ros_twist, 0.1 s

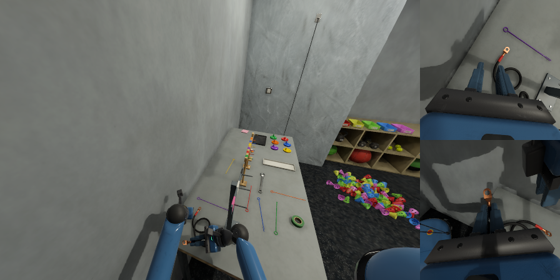R 453 -24 87, 29 83 -48, 92 -12 36, 9. L 590 -4 110, 55 -15 -82, -25 -97 1, 28. Base. Camera 118 -21 814, 84 -20 -50, -23 -97 0

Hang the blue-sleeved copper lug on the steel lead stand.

right_twist: {linear: {x: -0.017, y: -0.043, z: -0.042}, angular: {x: 0.05, y: -0.03, z: -0.05}}
right_gripper: {position: 0.000}
left_twist: {linear: {x: 0.083, y: -0.100, z: -0.109}, angular: {x: 0.10, y: 0.06, z: -0.19}}
left_gripper: {position: 0.028}
cmd_vel: {linear: {x: 0.000, y: 0.000}, angular: {z: 0.00}}
